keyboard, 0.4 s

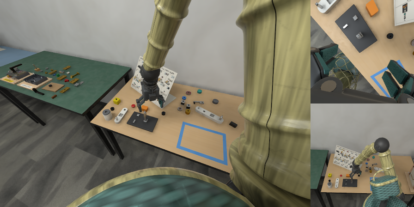R -27 492 463, -2 100 1, 96 2 28, 112. Base. Head -16 45. Camera 698, 0 71 71, 100 0 0

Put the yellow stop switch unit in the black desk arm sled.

> d5 r2 l1
